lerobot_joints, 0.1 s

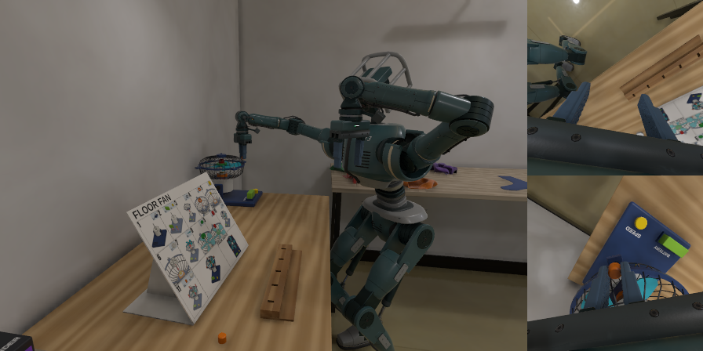R joints 125 74 -116 75 -83 101 -14, 431 -545 216, -1 0 -100, -24 97 0, 17. L joints 152 59 -124 107 -56 102 141, 369 301 331, 1 -1 -100, 99 16 0, 68. Torso joints 300. Base. Camera 914 1059 507, -34 -91 -23, -94 35 0
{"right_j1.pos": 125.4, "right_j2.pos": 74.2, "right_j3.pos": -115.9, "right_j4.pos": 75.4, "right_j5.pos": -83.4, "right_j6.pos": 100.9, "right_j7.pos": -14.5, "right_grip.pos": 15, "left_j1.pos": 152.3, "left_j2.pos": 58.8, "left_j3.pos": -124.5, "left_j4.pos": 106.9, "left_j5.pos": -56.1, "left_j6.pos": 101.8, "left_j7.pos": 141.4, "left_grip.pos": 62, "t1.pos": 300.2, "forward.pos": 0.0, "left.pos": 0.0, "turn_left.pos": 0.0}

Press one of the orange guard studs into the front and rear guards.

{"right_j1.pos": 124.9, "right_j2.pos": 74.5, "right_j3.pos": -116.0, "right_j4.pos": 75.7, "right_j5.pos": -83.5, "right_j6.pos": 100.2, "right_j7.pos": -14.5, "right_grip.pos": 0, "left_j1.pos": 152.2, "left_j2.pos": 58.8, "left_j3.pos": -124.5, "left_j4.pos": 106.8, "left_j5.pos": -56.1, "left_j6.pos": 101.7, "left_j7.pos": 141.4, "left_grip.pos": 62, "t1.pos": 300.2, "forward.pos": 0.0, "left.pos": 0.0, "turn_left.pos": 0.0}
